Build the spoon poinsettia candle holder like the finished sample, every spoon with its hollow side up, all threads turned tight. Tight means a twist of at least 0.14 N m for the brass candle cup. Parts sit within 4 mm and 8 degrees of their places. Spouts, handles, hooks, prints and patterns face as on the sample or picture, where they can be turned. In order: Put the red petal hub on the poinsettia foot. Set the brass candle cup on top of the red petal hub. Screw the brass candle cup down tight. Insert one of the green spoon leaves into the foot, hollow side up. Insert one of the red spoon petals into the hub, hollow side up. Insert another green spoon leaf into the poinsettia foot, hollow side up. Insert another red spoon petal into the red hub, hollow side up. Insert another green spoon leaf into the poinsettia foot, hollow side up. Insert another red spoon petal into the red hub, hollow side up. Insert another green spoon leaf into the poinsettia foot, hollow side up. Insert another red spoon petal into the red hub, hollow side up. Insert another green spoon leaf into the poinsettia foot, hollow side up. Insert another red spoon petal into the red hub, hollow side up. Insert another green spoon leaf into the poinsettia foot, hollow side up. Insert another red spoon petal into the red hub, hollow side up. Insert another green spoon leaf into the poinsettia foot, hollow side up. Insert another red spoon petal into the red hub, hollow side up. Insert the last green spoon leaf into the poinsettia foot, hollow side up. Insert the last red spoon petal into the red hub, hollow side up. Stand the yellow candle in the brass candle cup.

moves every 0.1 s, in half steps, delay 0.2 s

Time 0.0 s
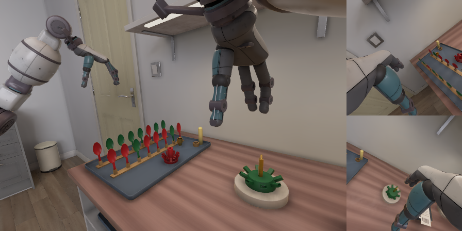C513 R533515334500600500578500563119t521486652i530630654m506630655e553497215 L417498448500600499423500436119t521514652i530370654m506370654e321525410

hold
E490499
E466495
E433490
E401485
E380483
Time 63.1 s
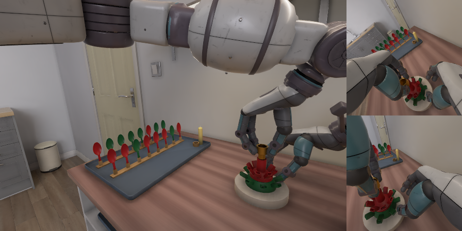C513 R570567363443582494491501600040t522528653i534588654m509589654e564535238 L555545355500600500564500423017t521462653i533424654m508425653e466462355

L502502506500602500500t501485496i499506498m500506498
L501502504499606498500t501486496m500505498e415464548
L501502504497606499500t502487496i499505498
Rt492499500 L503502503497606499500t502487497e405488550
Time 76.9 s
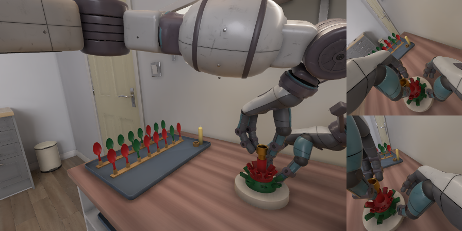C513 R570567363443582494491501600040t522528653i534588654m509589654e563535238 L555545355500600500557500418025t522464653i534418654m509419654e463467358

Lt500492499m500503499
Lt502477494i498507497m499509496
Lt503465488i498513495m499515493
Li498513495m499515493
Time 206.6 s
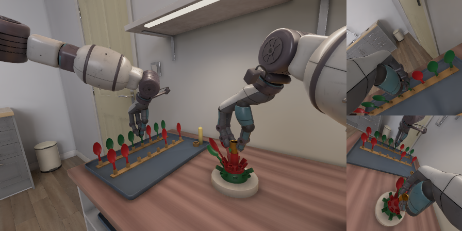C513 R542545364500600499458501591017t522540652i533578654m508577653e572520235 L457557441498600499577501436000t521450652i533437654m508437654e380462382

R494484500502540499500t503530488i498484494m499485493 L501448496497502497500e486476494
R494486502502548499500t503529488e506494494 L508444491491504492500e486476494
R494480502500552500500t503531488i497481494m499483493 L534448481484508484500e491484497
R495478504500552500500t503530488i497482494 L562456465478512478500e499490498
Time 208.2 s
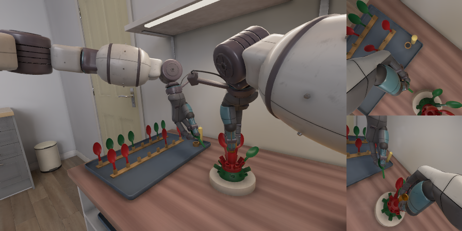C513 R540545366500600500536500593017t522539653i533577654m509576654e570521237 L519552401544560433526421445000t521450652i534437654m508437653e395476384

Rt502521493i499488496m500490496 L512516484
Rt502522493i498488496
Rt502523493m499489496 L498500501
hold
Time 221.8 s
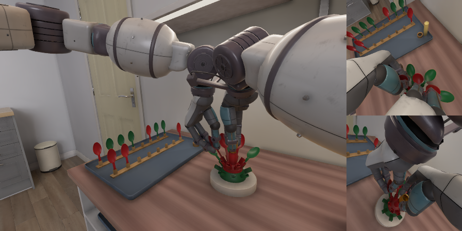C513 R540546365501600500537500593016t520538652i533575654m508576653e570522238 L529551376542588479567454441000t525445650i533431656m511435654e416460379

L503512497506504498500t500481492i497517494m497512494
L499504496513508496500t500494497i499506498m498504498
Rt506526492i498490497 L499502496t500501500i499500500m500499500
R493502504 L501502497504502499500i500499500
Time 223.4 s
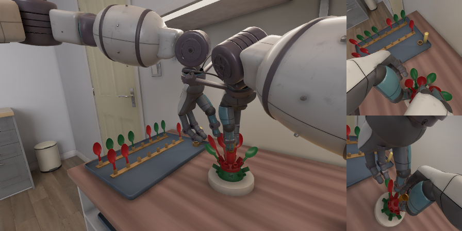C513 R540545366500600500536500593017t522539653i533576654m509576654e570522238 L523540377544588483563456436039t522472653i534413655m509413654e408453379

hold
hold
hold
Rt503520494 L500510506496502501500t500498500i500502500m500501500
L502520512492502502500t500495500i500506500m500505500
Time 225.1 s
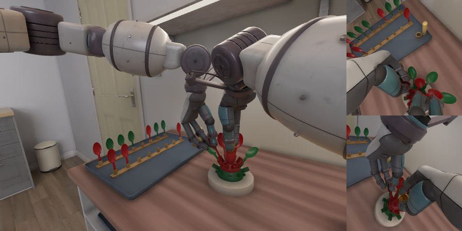C513 R539545366500600500536500593017t522539653i533577655m508576654e570522238 L525549379541586470562449441002t522455654i534434655m509431655e410460380

Lt500493498i499504499m500501499
Lt501486495i498508497m499504497
Lt501488497i499506498m500503498
Lt501490497i498507498m500503499
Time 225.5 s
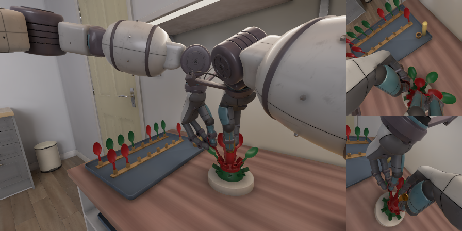C513 R539545366500600500536500593017t522539653i533577655m508576654e570522238 L526549379541586470562449441000t522452653i534436655m509434653e410460380

Lt501488496i498509497m500503499
Lt501486495i497510496m499504498
Lt502485494m499505497
Lt502484494i497509496m500506497
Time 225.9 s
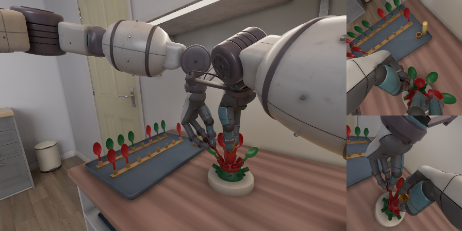C513 R539545366500600500536500593017t522539653i533577655m508576654e570522238 L525549379541586470563449441000t521451653i534438655m509436653e410460381

Rt501519494
hold
hold
L500500500499496503500
L500500500499494503500
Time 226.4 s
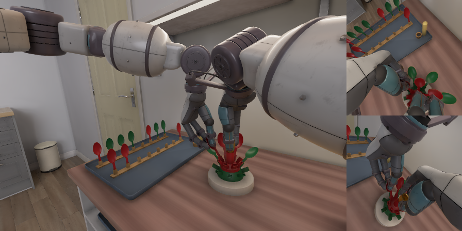C513 R539545366500600500536500593017t522539653i533577655m508576654e570522238 L526549379541586470562449441000t521451652i533438655m509436653e410460380

L500500500499494503500
L500500500499492503500
L500500500497492503500
L499500498497494503500
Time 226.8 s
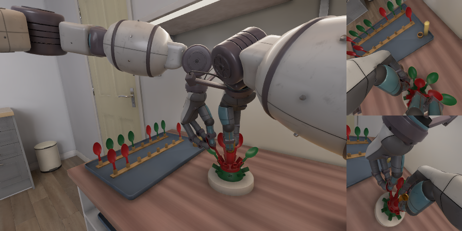C513 R539545366500600500536500593017t522539653i533577655m508576654e570522238 L525549379541586471566450444000t521451652i533438654m509436653e411460380

L497500499499494503500
L500500500499492503500
R501504502 L502502499t503485495i498509497m499507497
L503506497498496501500
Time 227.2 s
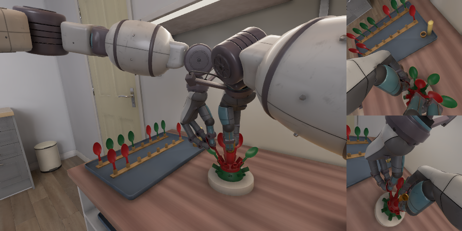C513 R539545366500600500536500593017t522539653i533577655m508576654e570522238 L525549379541587472570450448000t521451652i533438654m509436653e412461380

R497504503 L506510494
L510514493t503482494i498510496m498508496
L510514493t503480492i497512495m498509495
R497504503 Lt504478491i497513494m499510494
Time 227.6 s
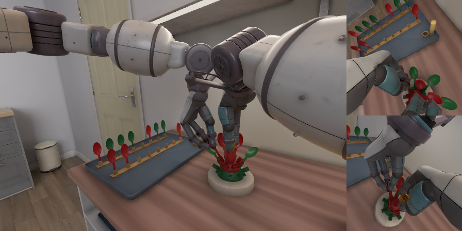C513 R539545366500600500536500593017t521539653i533576655m508576654e570522238 L525549379542587472571450451000t521451653i533438655m509436653e413461380

hold
L507512496m499510495
R497512505t501515496i499493498m501494498 Lt502484494i496509496m498508496
Rt500505499i500498499m500498499 L502508499497500497500t501495498i498503499m499503499e494496502
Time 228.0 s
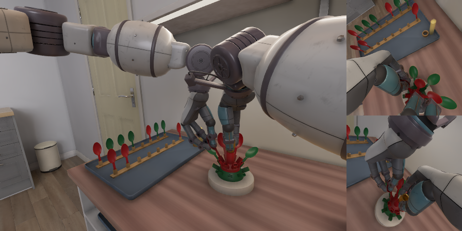C513 R539545366501600500537500593017t521539653i533576654m508576654e570522238 L526550378542587472571450451000t522450652i535438655m510436652e413461380

R497510503t501500500i500501500m500501500 L496504501496500493500t500501500i499500500m501500500e482498504
Rt500500499 L496502501i501500500m501499500e484502503
Rt500500499i500501500m500501500 Lt500500499i500500499
Rt501500500i500501500m500501500 Lt500500499i500499500m500499500
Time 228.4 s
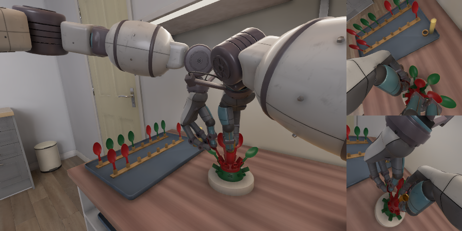C513 R539546366500600500536500593019t521537653i533577654m508577653e570522238 L526550378544585471570447452000t522451652i534437655m509435652e412461380

Rt501498500i500504500m500503500 Lt500502500i500497500m500497500
Rt501494500i500508500m500508500 Lt500507501i501488501m500491501
Rt500491500i500508500m500510500 L499498503t500512501i500487499m500487501
Rt500495501m501506501 L494488506t500513501i499486500m500487502
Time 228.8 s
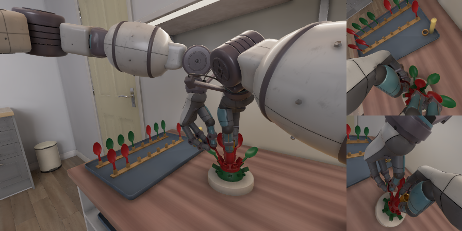C513 R539547367500600500536500593023t521535653i533579654m508579654e569523239 L526550378544585471570447452000t522453652i535435655m509434652e411461380

L486476509t500512500i499488500m500488501
L482468510t500509500i499490500m500491501
L481466512t500504500m500495500
L478464516501500502500
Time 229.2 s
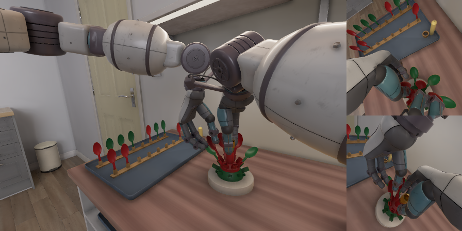C513 R539547367500600500536500593038t521528653i533587654m509588655e569523239 L524547380544585471570447452031t521469653i534417655m510416654e408459381

L471462520504500505500
L452460532507502510500e468470498
L434460544509502514500e459464496
R500500500500492500500 L415464557511502515500e449472498
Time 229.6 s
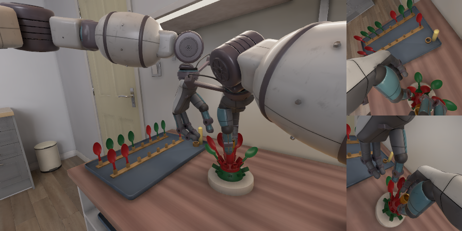C513 R539547367500600500536500593038t521529654i533587654m509587655e569523239 L519540383543586472570449451038t521471653i534413654m510413654e404457381

R500502500500482500500 L403474563512504519500e441480498
R500498500500472500500 L397480567512504519500e438482497
R500498500500464500500 L398486568512504519500e440488496
R502500499500456500500 L397494567512504519500e442492496
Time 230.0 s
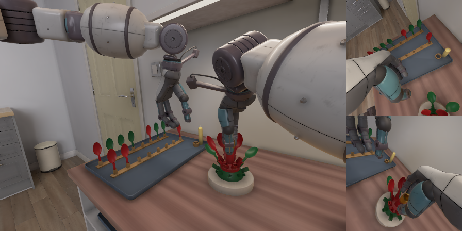C513 R539547367500600500528500596038t521529654i533587654m509587655e570522237 L498532396531593479575462445038t521471653i534413654m510413654e389450380

R504498499501450502500 L397498567513504521500
R504494499501446502500 L396502569515502520500
R502500499501448502500 L396514569514502519500e444508495
R501498502501454502500 L399522566512504519500e448508494
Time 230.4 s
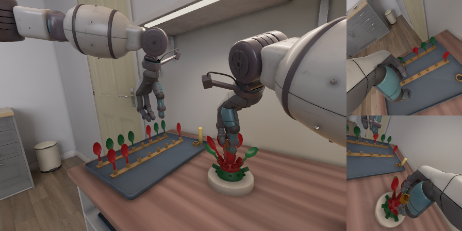C513 R539546367501600500499500600038t521529654i533587654m509587655e572520235 L478530409519597486577476441038t521471653i534413654m510413654e379449379

R500498500500462500500 L406532562512504519500e456512495
R500498500500472500500 L424544550512502517500e468516498
R500500500498480501500 L446550534511502513500e484518501
R502502499 L472550517507502508500e501516504
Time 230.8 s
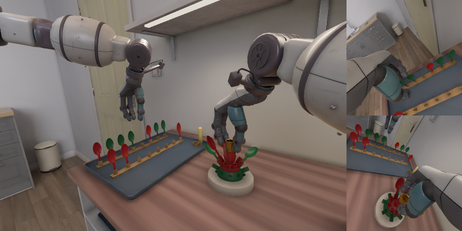C513 R539546367500600501465500594038t521529654i533587654m509587655e572519236 L456535423506600494578492438038t521471653i534413654m510413654e367451378

L490542507504502505500
L501522502
hold
L499500498
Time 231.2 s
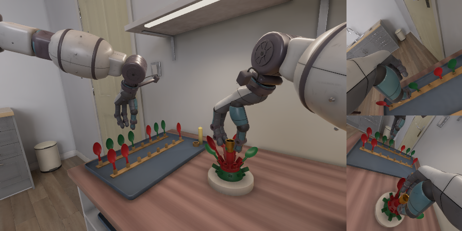C513 R539546367500600500457500590038t521529654i533587654m509587655e571519237 L448545429499600499577500436038t521471653i534413654m510413654e366455379

hold
hold
hold
Rt500506500i500497500m500496500 L502510506t500496500i500503500m500503500
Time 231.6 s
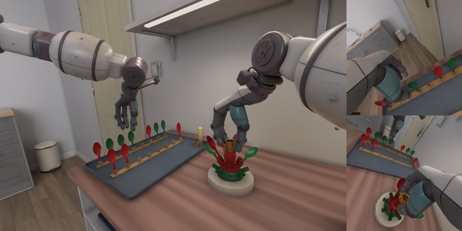C513 R539546367500600500457500590038t521529654i533587654m509587655e571519237 L448545428499600499577501436038t521471653i534413654m510413654e366455379

Rt500507500i500494500m500493500 L503522510t500495500i500504500m500505500
Rt500507500i500491500m500490500 L503528510t500495500i500504500
R501500502t500505500i500496500m500495500 L503528510t500496500i500504500m500505500
Rt500505500i500495500m500495500 L502528508t500496500i500504500m500505500e506518504
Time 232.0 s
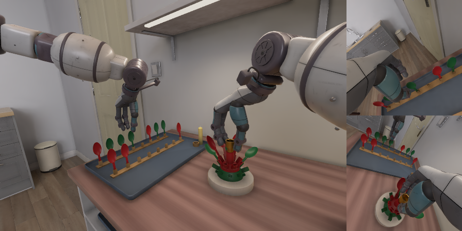C513 R539546366500600500457500590030t521533654i533584654m509584655e571519237 L448548429498600499577501436032t522468653i534415654m510416654e367456379

Rt500507498i500498499m500497498 L501528504t500496500i500504500m500505500e497532505
Rt502520493i499492497m499491496 L501526504t500496500i500504500m500505500
Rt503530488i498487495m499486493 L499524503t500496500i500504500m500505500
Rt503528490m499488495 L500514500t500496500i500504500m500505500
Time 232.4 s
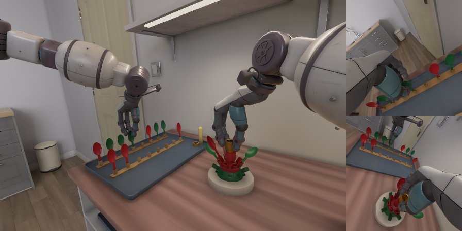C513 R539546367500600500457500590020t522537654i533578654m509577655e571518237 L449554431498600499577501436021t522463653i534420654m510422654e368461380

Rt503528489m499487494 L500504500t499496500i500504500m500505500
Ri498486495m499486494 L500500500t499496500i500505500m500505500
Ri498487496 Lt500496500i500505500m500505500
Rt502527490m500487495 Lt500496500i500505500m500505500
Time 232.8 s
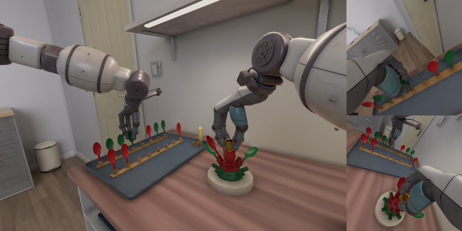C513 R539546367500600500457500590017t522540652i533577654m508577654e571519237 L448557431499600499577501436010t521458653i534426655m510429654e369463381

Lt500495500i500505500m499504500
Rt502525491m500488495 Lt500495500i500505500
Rt502524491i498488496 Lt500495500i500504500
Rt501523492i499489496m499489495 Lt500496498i499502499m500503498
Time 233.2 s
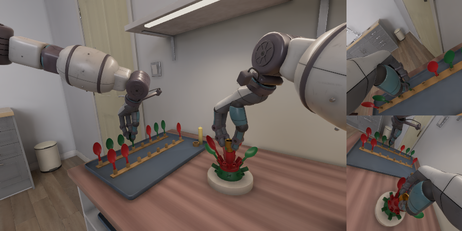C513 R539546367500600500457500590017t522540652i533577654m509577654e571519237 L448557431499600499577501436000t521453653i534431655m509434655e369463381

Rt501522492 Lt501488495i499505497m500507496
Rt501521493i498490497 Lt502481492i498508496m499510495
Ri498490497 Lt502480492i498509496m499510495
Rt501523492 Lt502480492m499511495
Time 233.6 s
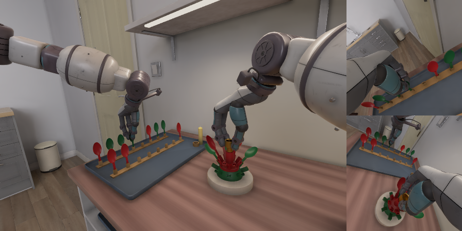C513 R539546367500600500457500590017t522540652i534577654m508577654e571519237 L448557431499600499577501436000t522450652i533435654m509436654e369463381

hold
Lt502479492
R500496500i498488496 L500498500t502479491m497511494
Lt502478491i498509496
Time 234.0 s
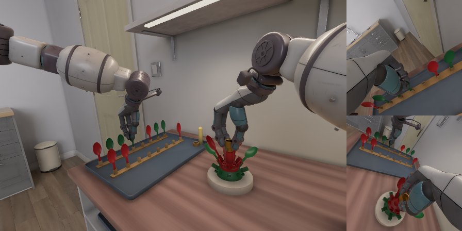C513 R539546367500600500457500590017t522540652i534577654m508577654e571519237 L448557431498600499577501436000t522449652i533435654m510436654e369463381

hold
hold
R499484498 L497482499
R499474498 L499464498499498498500
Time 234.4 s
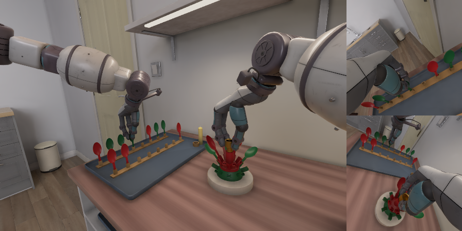C513 R539546367500600500457500590017t522539652i534577654m508577654e571519237 L449557431498600499577501436000t521449652i533435653m508436654e369463381

R500472500502512499500 L502452499497500497500
R499478498502526499500 L505448496494502496500
R499476496500538500500 L525448488488506489500e494480496
R499480496500546500500 L553454481482510483500e506484498
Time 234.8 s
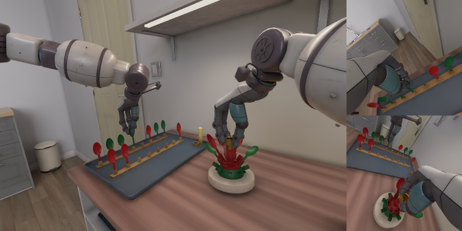C513 R540544367500600500465500594017t521540652i534577654m508577654e572518237 L449548431500600497577498436000t522448652i534434654m507437654e366461380

R501484497502548499500 L582466474478512476500e520490502
R501494496502550499500 L598484466474514473500e533500506
R501488497502550499500 L610494463472516471500e540508508
R499490498500546500500 L609506461472514471500t500480492i497511496e543518509
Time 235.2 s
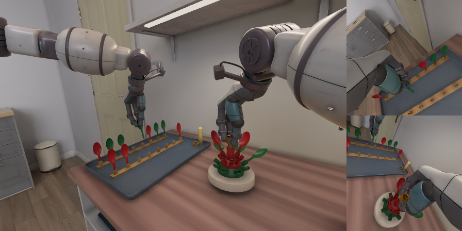C513 R540543366500600500500500600017t521540652i534577654m508577654e573518235 L466541425516597481569476432000t522448652i534434654m507437654e370458380

R499488498500538500500 L609510461471514469500e547522510
R497490497499528498500 L608518457471514469500e545528509
R497490499499516498500 L607524453471514469500e551536509
R497492499 L605530454471514469500e549542507
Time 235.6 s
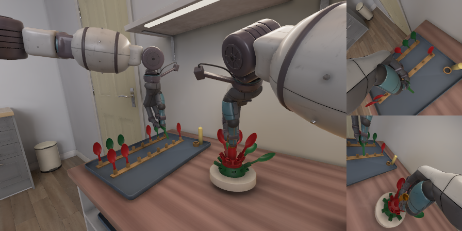C513 R540543366500600500529500596017t521540652i534577654m508577654e572518237 L491543416531586459553448433000t522448652i533434654m507437654e381462382

R499498498 L600534453474514471500e551548507
R501508497 L594536451474514471500e545552504
R499510498 L576538450477512474500
R497508499 L557536456481508479500
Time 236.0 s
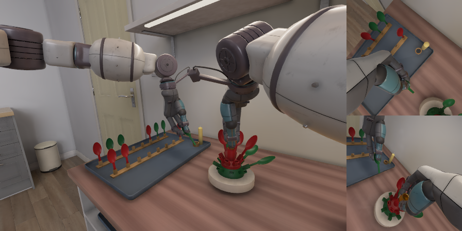C513 R540544366500600500531500595017t521540652i534577654m508577654e572519237 L511548407540570441536429440000t522448652i533434654m507437654e389469383

L536532463487506487500
L521522472495502491500
R499498498 L507514483t499481492i497513495
hold
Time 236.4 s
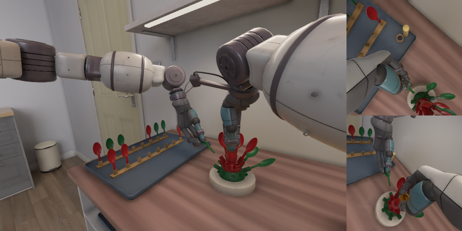C513 R540546366500600500531500595017t521540652i534577654m508577654e571520236 L523555397545557431522418447000t522447652i533434654m507437654e396480384

hold
L500500500
hold
L503498497504502499500
L505496496508504498500
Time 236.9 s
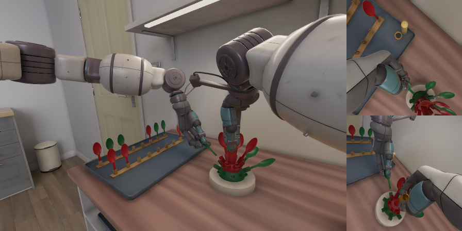C513 R540546366500600500531500595017t521540652i534577654m508577654e571520236 L523556397545556431522418447000t522447652i533434655m507437654e396480384

L506498494510506499500
L506500494512506498500
L506500494511504496500
L504500492510504497500t498482492i497513494
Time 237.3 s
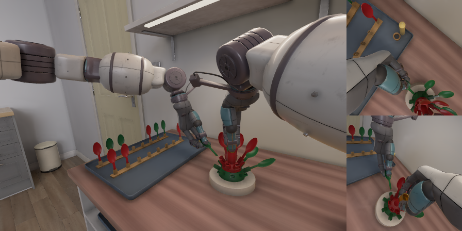C513 R540546366500600500531500595017t521540652i534577654m508577654e571520236 L524556396544560433519421442000t522447652i533434655m507437654e396479384

L505504490508504498500e500492500
L508508487e506494500
L509510482
L508510480
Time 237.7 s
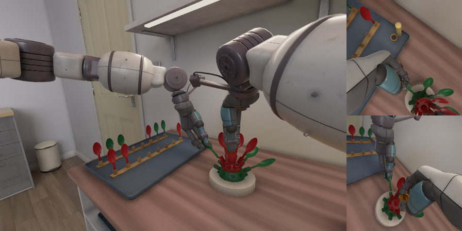C513 R540546366500600500531500595017t521540652i534577654m508577654e571520236 L525557394543563435516424436000t521448652i533435654m507437654e396478384

L510512480
L514514477
L515514474
L513514475
